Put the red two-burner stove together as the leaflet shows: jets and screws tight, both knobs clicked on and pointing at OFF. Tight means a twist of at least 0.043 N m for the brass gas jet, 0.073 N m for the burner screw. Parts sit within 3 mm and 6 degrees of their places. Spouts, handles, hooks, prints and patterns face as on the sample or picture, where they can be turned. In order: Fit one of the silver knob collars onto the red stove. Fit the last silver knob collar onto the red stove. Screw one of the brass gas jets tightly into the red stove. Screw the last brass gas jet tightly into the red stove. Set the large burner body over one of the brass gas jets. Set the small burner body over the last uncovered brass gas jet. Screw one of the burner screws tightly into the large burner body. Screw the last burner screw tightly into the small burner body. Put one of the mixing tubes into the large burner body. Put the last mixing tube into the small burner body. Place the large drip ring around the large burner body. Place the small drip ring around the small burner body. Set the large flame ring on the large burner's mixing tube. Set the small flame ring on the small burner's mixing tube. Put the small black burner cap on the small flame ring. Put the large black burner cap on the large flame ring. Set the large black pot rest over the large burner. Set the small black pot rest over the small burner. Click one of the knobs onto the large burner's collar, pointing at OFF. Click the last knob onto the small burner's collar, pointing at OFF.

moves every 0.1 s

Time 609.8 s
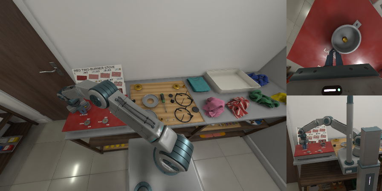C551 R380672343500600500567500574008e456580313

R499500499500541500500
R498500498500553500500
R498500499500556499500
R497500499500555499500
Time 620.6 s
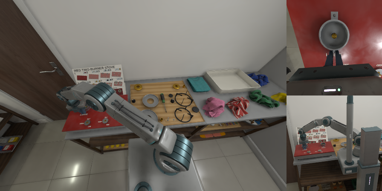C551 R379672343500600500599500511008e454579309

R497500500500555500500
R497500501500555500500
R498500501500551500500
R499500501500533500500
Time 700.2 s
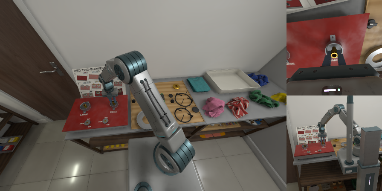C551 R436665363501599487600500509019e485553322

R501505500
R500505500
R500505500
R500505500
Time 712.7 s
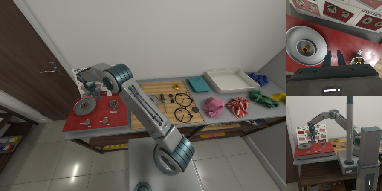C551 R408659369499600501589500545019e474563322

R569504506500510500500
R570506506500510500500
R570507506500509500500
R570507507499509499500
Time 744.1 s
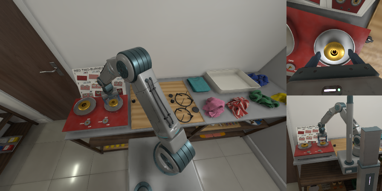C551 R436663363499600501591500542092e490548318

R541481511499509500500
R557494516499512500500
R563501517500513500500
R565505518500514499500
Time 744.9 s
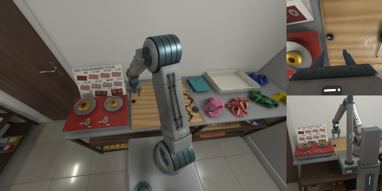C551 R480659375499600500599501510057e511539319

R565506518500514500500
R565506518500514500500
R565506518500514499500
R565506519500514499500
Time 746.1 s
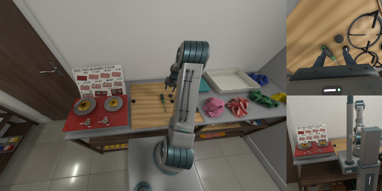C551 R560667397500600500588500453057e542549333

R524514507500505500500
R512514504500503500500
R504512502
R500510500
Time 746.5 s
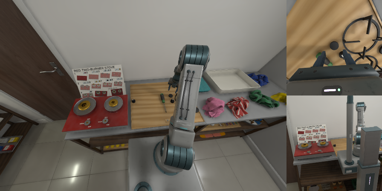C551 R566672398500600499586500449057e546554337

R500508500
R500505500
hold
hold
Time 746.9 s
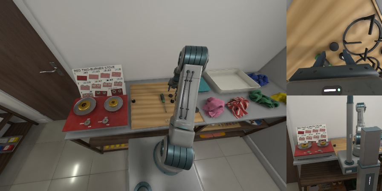C551 R567674398500600500586500449057e546555338

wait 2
R500509500
R500519500
R500524501
R500522501
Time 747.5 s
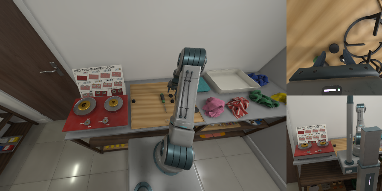C551 R566680399500600499586500449057e547558341

R500517500
R500514500
R500511500
R500510500
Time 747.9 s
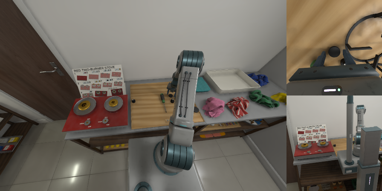C551 R566686399500600499586500449057e548562343

R500506500
R500502500
hold
R500499500501500499460
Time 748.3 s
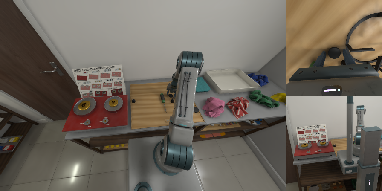C551 R566688399500600500586500449057e548563344

R500500500501500500460
R500500500500500500460
R500500500500500500490
R500500500500500500490
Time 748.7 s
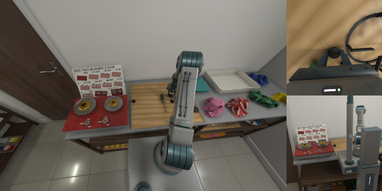C551 R566688399500600500586500449041e548563344

R500500500500500500490
hold
hold
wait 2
R498484499
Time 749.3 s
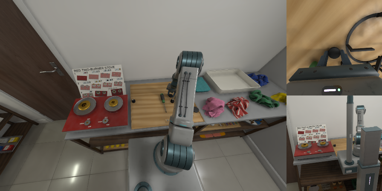C551 R566688399500600500586500449041e548563344

R493469498500498500500
R477462493500495500500
R460467488500491500500
R446475485499489500500
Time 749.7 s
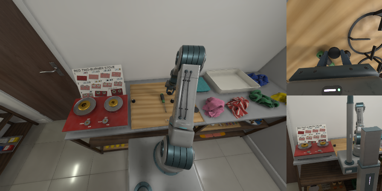C551 R560677397500600500588500453041e542553337

R439482483499487500500
R436488482500486500500
R435489482500486500500
R435489481500486500500
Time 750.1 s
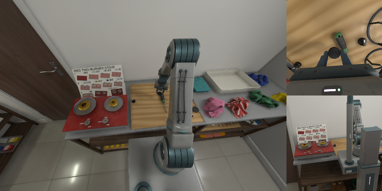C551 R532669390500600500596500472041e530545330

R435489481499486500500
R435489481500486500500
R435488482500487500500
R436488482500487501500
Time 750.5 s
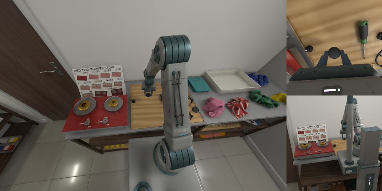C551 R505665382501600500600499491041e518541324

R436488482499486501500
R436489482500486500500
R435489482500486500500
R435488482500486500500
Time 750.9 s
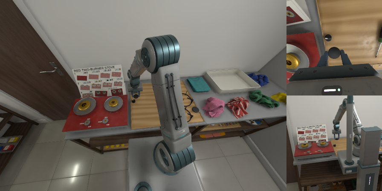C551 R479660375500600500599500511041e508540319

R437488482500486500500
R437489482500487501500
R439490483500487501500
R445491484500488500500
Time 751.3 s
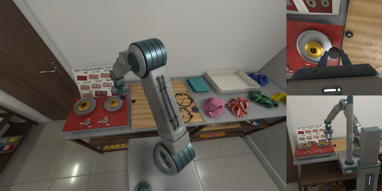C551 R453656368500600500595500530041e498541316

R453494487500490500500
R464501489500492500500
R474507493500494501500
R486510496
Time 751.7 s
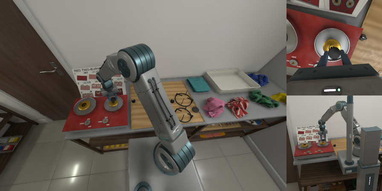C551 R437656363500600500591500541041e491545316

R495510499
R500510500500500500500
R501508500
R500505500
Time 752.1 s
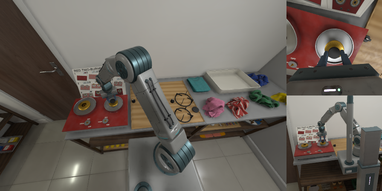C551 R435659363500600500591500542041e489547317

hold
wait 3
R501500500
R501502501
R501504501
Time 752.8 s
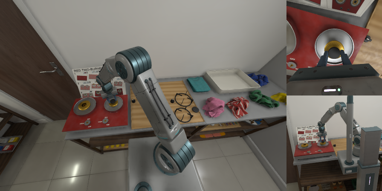C551 R436661363500600500591500542041e488548317

R500506501
R500506500
R500505500
R500504500
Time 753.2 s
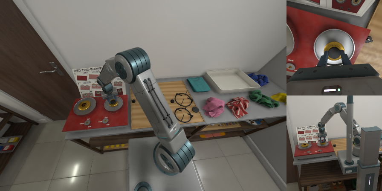C551 R436663363500600500591500542041e488549318

hold
hold
R500500500
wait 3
R500500500500500500519
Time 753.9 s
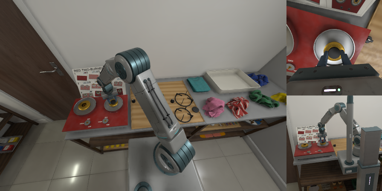C551 R435663363500600500591500542041e488549318

hold
hold
hold
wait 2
R502490500
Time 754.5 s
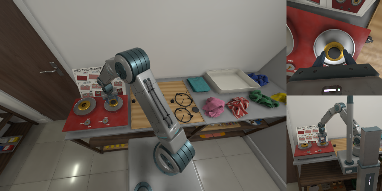C551 R435663363500600500591500542060e488549318

R506481500500501500513
R520479502500506500500
R538486505500511500500
R556494508500515500500
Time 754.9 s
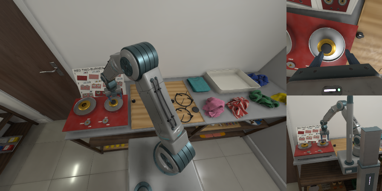C551 R446656365500600500595500532073e493543315

R566499509500518500500
R570502509500519500500
R571502509500519500500
R572502508500520499500
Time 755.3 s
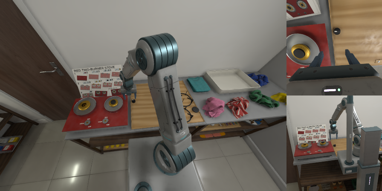C551 R471657368500600501600500510073e506537313

R572502507500520499500
R571503506500520500500
R571502505500520500500
R571502504500520500500
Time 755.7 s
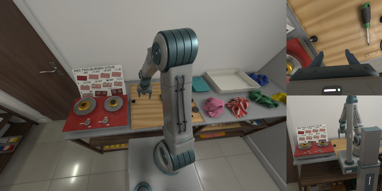C551 R504658370500600501597500477073e517534312

R571502502499520500500
R572502501499520499500
R572502500500519499500
R571502499500519500500
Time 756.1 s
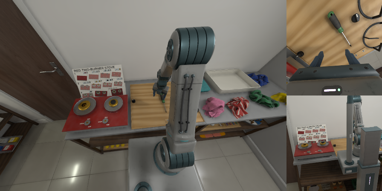C551 R530658370500600500589500454073e527533313

R571502497500520500500
R572502496500520500500
R571502494500520499500
R571502493500520499500
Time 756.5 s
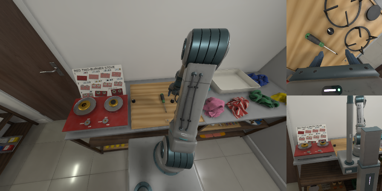C551 R563659368500600500570500429073e537534314

R571503492500520500500
R571502490500520500500
R571503488500519500500
R569506487500519499500
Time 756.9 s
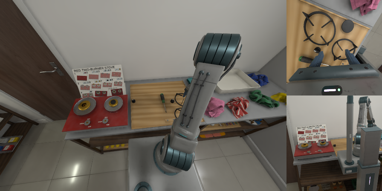C551 R588660364500600500551500414073e549538317

R566513487500518499500
R555525489500515500500
R541535491500512500500
R524539495500507499500
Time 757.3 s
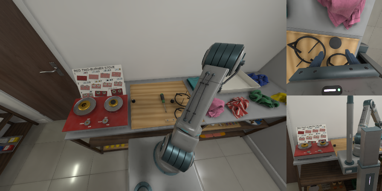C551 R612672359500600500529500404073e563546323

R511536498500503499500
R503527500
R501519500
R500512500
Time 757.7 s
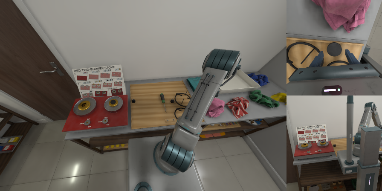C551 R614682358500600500528500404073e569554328

R500509500
R500505500
hold
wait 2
R500500500500501500500
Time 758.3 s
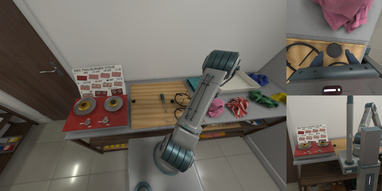C551 R614684358500600500528500404073e570555329

hold
hold
R499505500
R499509500501499500500
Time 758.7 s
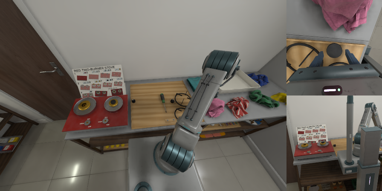C551 R614684359500600500527500404073e570555329

R500511500
R501509499
hold
R500502500
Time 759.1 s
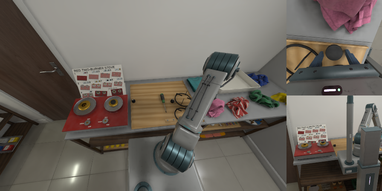C551 R614688358500600501528500404073e572557330

hold
R500500500500500500460
R500500500500500500460
R500500500500500500460
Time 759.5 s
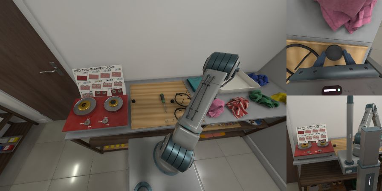C551 R614688358500600501528501404057e572557330

R500500500500500500490
R500500500500500500490
R500500500500500500490
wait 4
R500483500
R498466501
R493451502500499500500
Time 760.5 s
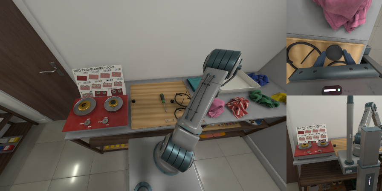C551 R614680359500600501528501404057e569553327

R484449503500497500500
R468455507499493500500
R451466510499489500500
R438479513500486500500
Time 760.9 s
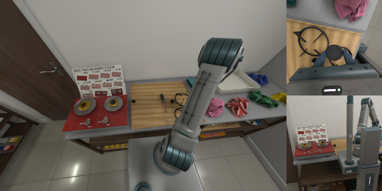C551 R599663362501600500539500408057e556542320

R433489514500485501500
R430495513500485501500
R429496513500485500500
R429496511500484500500
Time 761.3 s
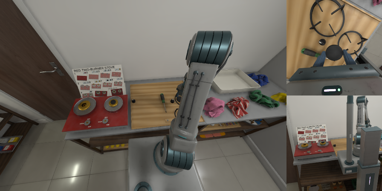C551 R574661367500600501555500417057e542536317

R429496509499484500500
R430497508500484500500
R429497506500484501500
R429496504500484501500
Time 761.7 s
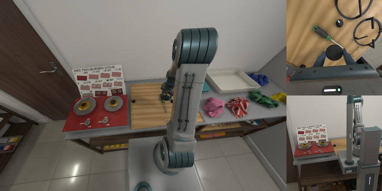C551 R541659371500600500575500434057e531534315

R428496503500485500500
R428497502500485500500
R428497501500484500500
R430497499500484500500
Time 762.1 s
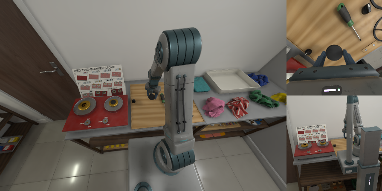C551 R512658372500600500588500452057e519534313

R429496497500484501500
R428496496500484501500
R429496496500484500500
R429497494500485500500
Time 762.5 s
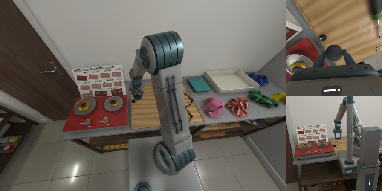C551 R486657371500600500595500470057e509536313

R429497493500485500500
R429496492500485501500
R429496491500484501500
R430497490500484500500
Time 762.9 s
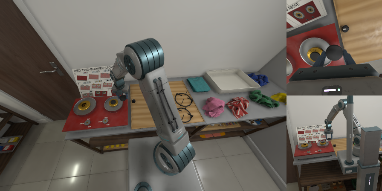C551 R453656367500600500600500494057e497540313

R429497490500485500500
R429497491500485500500
R429496491500484501500
R430496490500484501500
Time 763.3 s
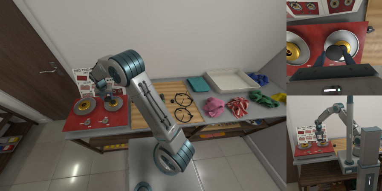C551 R427655364501600500599499514057e483549315

R430496490500485501500
R429497490500485500500
R430497491500485500500
R436497491500486501500
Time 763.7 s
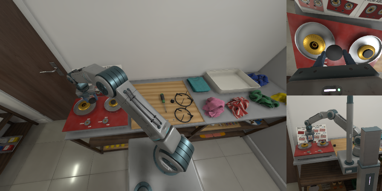C551 R395653359501600499593499537057e468564316

R444498493500488501500
R457503495501490501500
R468509497501493501500
R482511498500496501500
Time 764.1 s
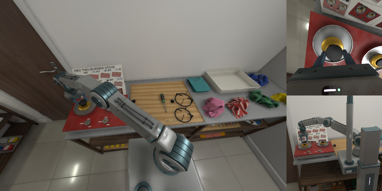C551 R379656357501600500587499549057e456583315

R493511500
R499510500
R500507500
R500504500
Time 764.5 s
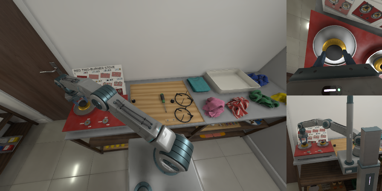C551 R378660357501600500587500549057e454588315

hold
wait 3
R501500500
R501502500501500501500
R501503500
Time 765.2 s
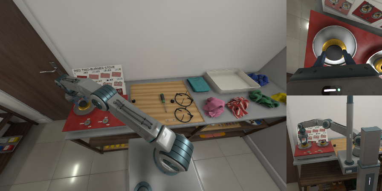C551 R378661357500600500587500549057e454588315

R501504500
R501504500
R501504500
R500503500
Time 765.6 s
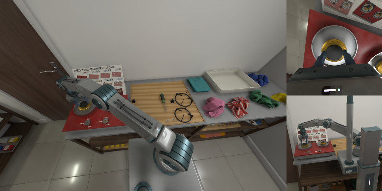C551 R378662357500600500587500549057e454587315

R500504500
R500503500
hold
hold
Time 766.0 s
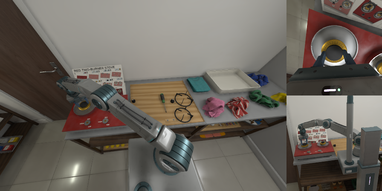C551 R378663357500600500587500549057e454588315

R500502500500500500519
hold
hold
hold
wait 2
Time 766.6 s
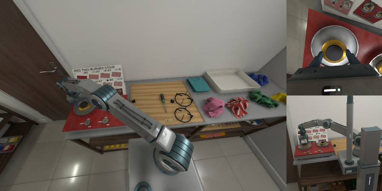C551 R378664357500600501587500549076e454588315

R502490500
R505480500500501500460
R520477502500503501460
R538485504500505500460
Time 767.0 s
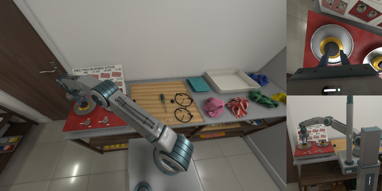C551 R383657358499600501588500547036e457581315

R556493507500508500500
R566499507500509500500
R571501508500510500500
R573502508500510499500
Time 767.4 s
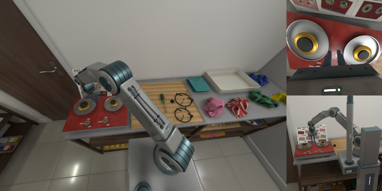C551 R406657360499600501593501537018e472559316

R572503508500511499500
R572503507499511499500
R572502507499510499500
R572502508500510500500
